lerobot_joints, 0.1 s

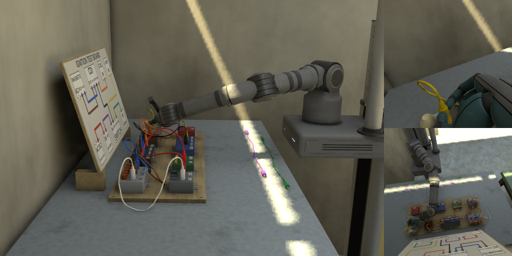R joints -34 92 -64 48 -2 60 172, 666 -92 63, 71 -51 -48, -58 -82 1, 3, tips 16 27 92, 15 48 92, 5 38 52. Torso joints 520. Base. Camera 505 1514 470, 1 -97 -26, -100 -1 1
{"j1.pos": -33.7, "j2.pos": 91.7, "j3.pos": -63.9, "j4.pos": 47.6, "j5.pos": -2.3, "j6.pos": 60.0, "j7.pos": 172.3, "grip.pos": 4, "thumb_x.pos": 16.1, "thumb_y.pos": 27.3, "thumb_z.pos": 91.6, "index_x.pos": 15.3, "index_y.pos": 47.7, "index_z.pos": 91.8, "middle_x.pos": 5.3, "middle_y.pos": 38.2, "middle_z.pos": 52.3, "t1.pos": 519.6, "forward.pos": 0.0, "left.pos": 0.0, "turn_left.pos": 0.0}

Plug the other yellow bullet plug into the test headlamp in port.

{"j1.pos": -33.6, "j2.pos": 91.9, "j3.pos": -63.8, "j4.pos": 47.3, "j5.pos": -2.2, "j6.pos": 60.1, "j7.pos": 172.5, "grip.pos": 0, "thumb_x.pos": 18.1, "thumb_y.pos": 49.1, "thumb_z.pos": 78.1, "index_x.pos": 20.9, "index_y.pos": 27.8, "index_z.pos": 76.8, "middle_x.pos": 5.4, "middle_y.pos": 38.2, "middle_z.pos": 52.2, "t1.pos": 519.4, "forward.pos": 0.0, "left.pos": 0.0, "turn_left.pos": 0.0}
